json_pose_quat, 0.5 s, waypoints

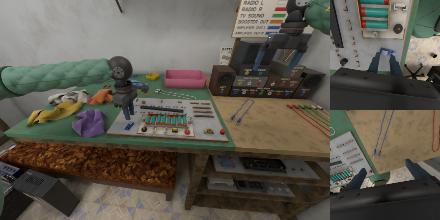R 727 -304 1088, 0 0 -100, 0 -100 0, 110. L 549 270 893, 0 0 -100, -100 7 0, 28. Base. Camera 146 19 1232, 80 17 -57, 21 -98 0
{"right": {"position": [0.727, -0.304, 1.088], "rotation": [0.001, 1.000, 0.000, 0.000], "gripper": 0.110}, "left": {"position": [0.549, 0.270, 0.893], "rotation": [0.002, 0.683, -0.730, 0.002], "gripper": 0.028}, "base": [0.000, 0.000, 0.000]}

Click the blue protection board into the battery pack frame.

{"right": {"position": [0.728, -0.305, 1.087]}, "left": {"position": [0.550, 0.277, 0.868], "rotation": [0.001, 0.680, -0.734, 0.002]}, "base": [0.000, 0.000, 0.001]}
